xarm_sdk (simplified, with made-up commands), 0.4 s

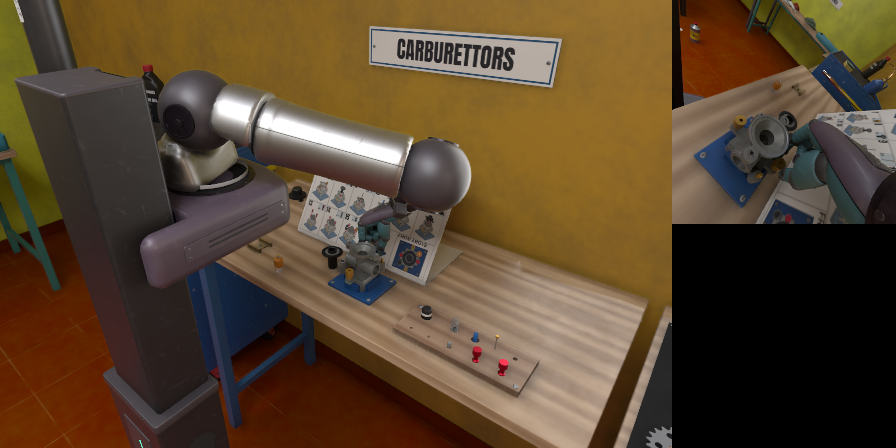R 436 -51 67, 0 0 -100, -25 97 0, 0, tips 5 38 124, 24 57 126, 7 44 73, -10 40 66, -21 40 59. Base. Camera -316 -592 657, 66 58 -48, 65 -76 -2
arm.set_servo_cartesian([436.0, -50.9, 66.8, -179.9, 0.0, -165.3])
arm.set_gripper_position(0)
arm.move_thumb(5.5, 37.7, 124.2)
arm.move_index(23.6, 56.6, 125.8)
arm.move_middle(6.6, 43.5, 73.2)
arm.move_ring(-9.5, 40.3, 66.0)
arm.move_little(-21.4, 40.4, 58.7)
base.move(0.0, 0.0, 0.0)

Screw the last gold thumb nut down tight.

arm.set_servo_cartesian([435.3, -52.0, 66.9, -179.9, 0.0, -165.3])
arm.move_thumb(18.1, 46.1, 120.1)
arm.move_index(17.1, 47.9, 121.6)
arm.move_middle(6.6, 43.5, 72.5)
arm.move_ring(-9.5, 40.4, 66.2)
arm.move_little(-21.3, 40.4, 58.8)
base.move(0.0, -0.1, 0.0)
